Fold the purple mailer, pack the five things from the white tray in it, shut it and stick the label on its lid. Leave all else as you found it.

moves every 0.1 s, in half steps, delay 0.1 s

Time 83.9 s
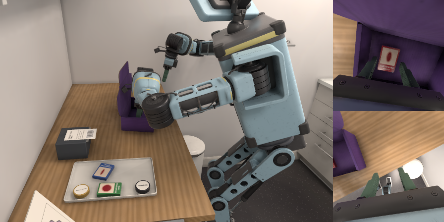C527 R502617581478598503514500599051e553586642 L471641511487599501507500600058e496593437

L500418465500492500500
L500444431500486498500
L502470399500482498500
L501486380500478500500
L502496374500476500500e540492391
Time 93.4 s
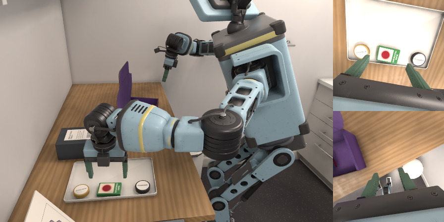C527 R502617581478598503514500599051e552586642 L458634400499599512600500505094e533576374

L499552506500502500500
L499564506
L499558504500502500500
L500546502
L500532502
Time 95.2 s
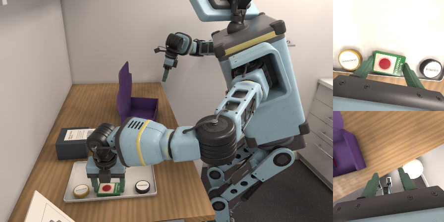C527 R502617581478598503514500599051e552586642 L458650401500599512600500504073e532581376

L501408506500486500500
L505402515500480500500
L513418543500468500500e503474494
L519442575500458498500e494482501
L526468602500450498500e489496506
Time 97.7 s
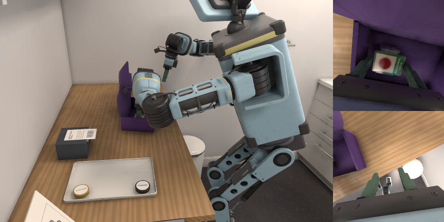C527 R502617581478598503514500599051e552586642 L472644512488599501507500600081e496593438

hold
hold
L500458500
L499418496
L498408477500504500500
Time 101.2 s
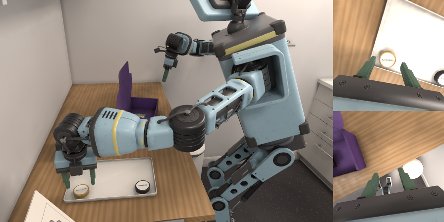C527 R502617581478598503514500599051e553586642 L437643398497599512596500526064e515582390

L500526502
L500520500
L500518498
L500512500
hold
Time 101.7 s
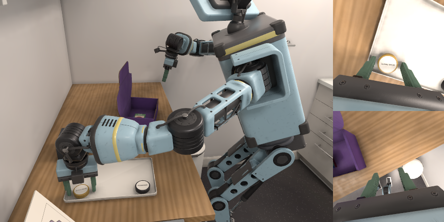C527 R502617581478598503514500599051e553586642 L437650398497599512596500527064e515585391

hold
L500500500500500500474
hold
hold
hold
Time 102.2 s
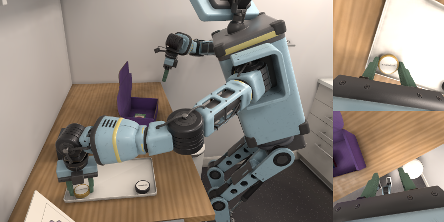C527 R502617581478598503514500599051e553586642 L437650398497599512596500527048e514585391

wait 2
L500466500500496500500
L502430500500492500500
L503404505500488500500
L509402516500482500500e508460479
L527418541500474498500e519466473
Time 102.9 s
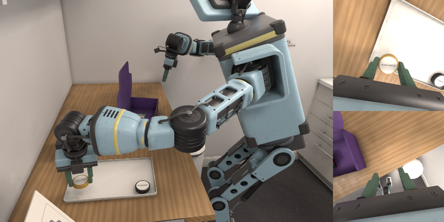C527 R502617581478598503514500599051e553586642 L437640398496599511595500531048e516581389

L545444569500468498500e528482470
L556472593500464500500e531494473
L566490609502460498500
L571496616502458498500
L571498616502458498500
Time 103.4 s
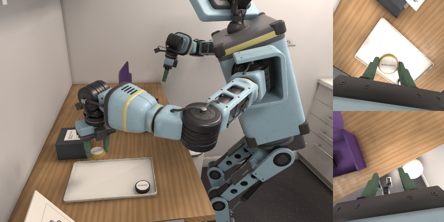C527 R502617581478598503514500599051e552586642 L447624415492599509583501556048e522576382

L570498618502456498500
L570498622502456498500e471508525
L560498631500460498500e454510543
L547498634500464498500e438516564
L532500640500466500500e428520587
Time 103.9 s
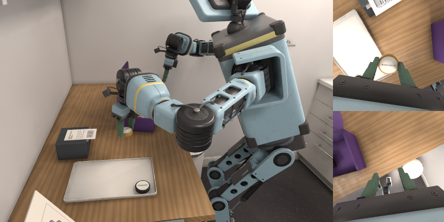C527 R502617581478598503514500599051e552586642 L467623451489599506551501586048e517578386

L521502642500472500500e427520603
L507502640502478498500e430514616
L497504640502480498500
L494504637502482500500
L492502635502484502500
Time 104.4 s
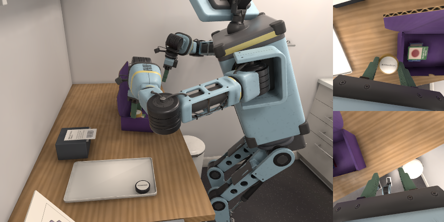C527 R502617581478598503514500599051e552586642 L471624489489599503528500596048e499583415

L493504631500484502500
L492506633500484500500e483494631
L491506630502484500500e495490629
L490512622502486502500e507492621
L494540592502490502500
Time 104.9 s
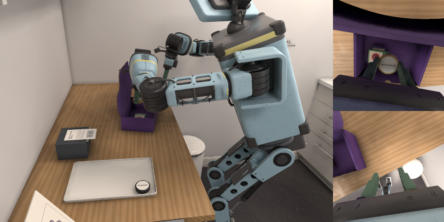C527 R502617581478598503514500599051e552586642 L468625525489599501513500599048e492583451

L496570556502494502500
L496588524502496500500
L497590506
L498576498
L500552498500502500515
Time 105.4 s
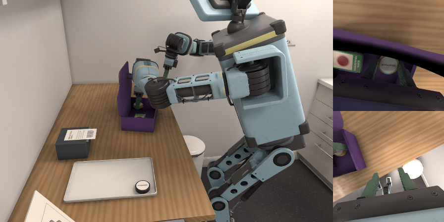C527 R502617581478598503514500599051e553586642 L468643539488599501507500600048e497590465

L500526500500502500507
L500510500
hold
hold
hold
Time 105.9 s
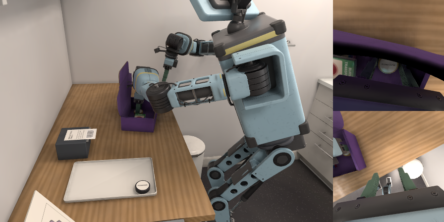C527 R502617581478598503514500599051e553586642 L468650539488599501508500600055e498594466

L500464500e491478496
L498426498e485460495
L497400495e483450493
L501400486e484452487
L503424452
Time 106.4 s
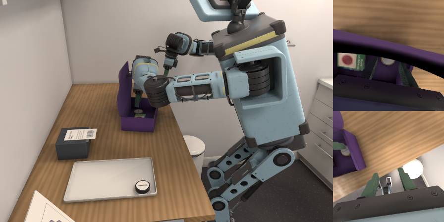C527 R502617581478598503514500599051e553586642 L467634538488599501508500600055e495587464

L503452413
L507480383
L507492369e501506372
L508498365e511504370
L508498365e523502370
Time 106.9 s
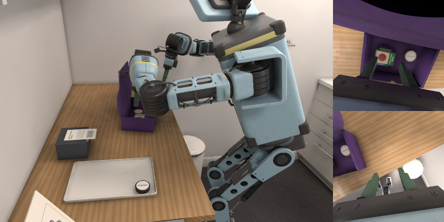C527 R502617581478598503514500599051e553586642 L469624511488599501508499600055e493584441

L510498364e533500372
L511500362e545496374
L509500357e557492374
L510498355500498500503e569486376
L516500353e583484379
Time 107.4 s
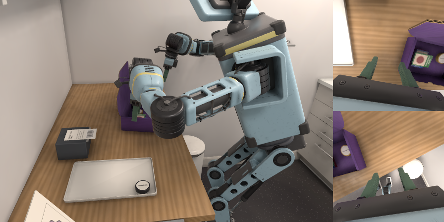C527 R502617581478598503514500599051e553586642 L472623474488599501507499600055e503583406

L521498351498500500505e596476385
L525500352
L528502355500500498503
L529504361500500498500
L530504367498500500503
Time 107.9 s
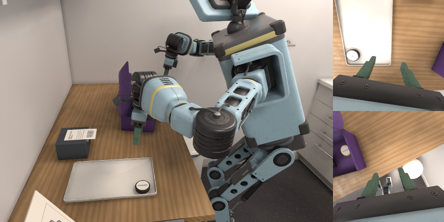C527 R502617581478598503514500599051e553586642 L477623439488599501507499600064e530576377

L529506373
L528514379
L520538412
L511556451
L503542482500500500500
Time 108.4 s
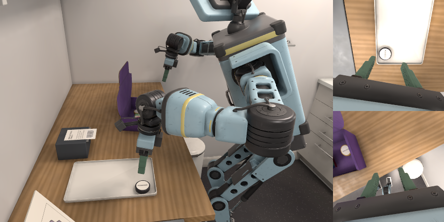C527 R502617581478598503514500599051e553586642 L485629406488599501507500600067e556566365

hold
hold
hold
hold
L498524500
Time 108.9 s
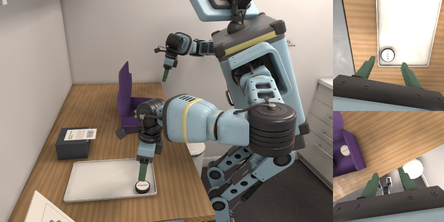C527 R502617581478598503514500599051e552586642 L485633404488599501507500600067e557566365

L496548499
L496560497
L498554498
L500540500
L500524500
